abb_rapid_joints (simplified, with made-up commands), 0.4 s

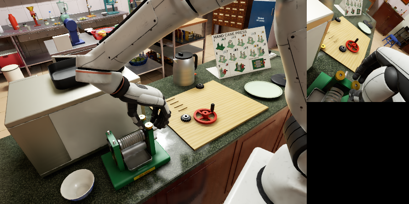R joints -23 18 105 -58 102 108, 508 65 189, -1 0 -100, -31 -95 0, 27, tips 21 42 176, 30 90 178, 6 91 178, -17 92 172, -40 94 155. Torso joints 507. Base. Camera 124 412 626, 58 -59 -56, -75 -66 -9
MoveAbsJ [-22.6,18.1,105.0,-58.4,101.8,108.4], v10, fine, tool0;
g_MoveTo 27.3;
Set_thumb [21.0,42.3,176.3];
Set_index [30.0,90.5,178.2];
Set_middle [6.0,91.1,178.2];
Set_ring [-17.5,91.5,172.5];
Set_little [-39.6,94.2,154.9];
Set_torso [507.1];
Set_base [0.0,0.0,0.0];

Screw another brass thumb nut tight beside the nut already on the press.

MoveAbsJ [-20.8,18.9,103.8,-59.0,101.3,107.1], v50, fine, tool0;
Set_thumb [20.9,41.9,176.7];
Set_index [29.9,90.6,178.2];
Set_middle [6.0,91.0,178.2];
Set_ring [-17.4,91.7,172.5];
Set_little [-39.5,94.3,154.9];
Set_base [0.0,-0.1,0.0];
